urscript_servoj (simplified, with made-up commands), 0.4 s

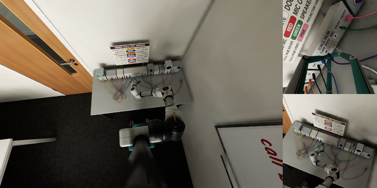R joints 56 17 -111 78 -9 -64 -66, 702 11 61, 85 -1 -53, -53 0 -85, 7, tips 0 -4 196, 12 3 199, -12 3 199. Torso joints 483. Base. Camera 33 -11 1202, 36 -4 -93, -13 -99 0
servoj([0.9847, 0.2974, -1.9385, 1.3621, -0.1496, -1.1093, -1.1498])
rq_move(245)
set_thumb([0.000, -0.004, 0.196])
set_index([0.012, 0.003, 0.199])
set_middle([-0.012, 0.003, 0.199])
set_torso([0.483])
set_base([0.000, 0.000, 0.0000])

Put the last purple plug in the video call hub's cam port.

servoj([0.9773, 0.2547, -1.9361, 1.2574, -0.1457, -1.0444, -1.1405])
rq_move(255)
set_thumb([0.000, 0.003, 0.193])
set_index([-0.009, -0.005, 0.191])
set_middle([0.008, -0.005, 0.191])
set_base([0.000, 0.000, -0.0002])
